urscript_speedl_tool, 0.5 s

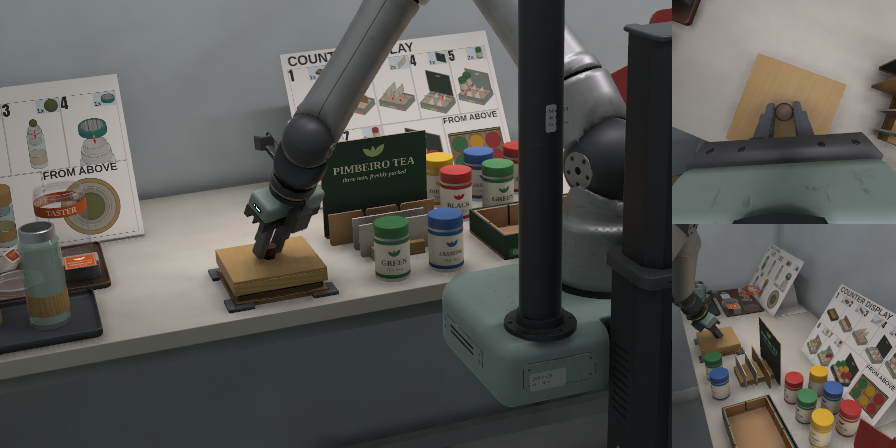R -143 629 1620, -35 86 38, 74 0 67, 25. Camera 692, -2 35 94, 100 6 0

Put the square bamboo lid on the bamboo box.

speedl(in_tool([-0.012, -0.001, 0.018, 0.00, 0.00, 0.00]), a=5)
rq_move(220)
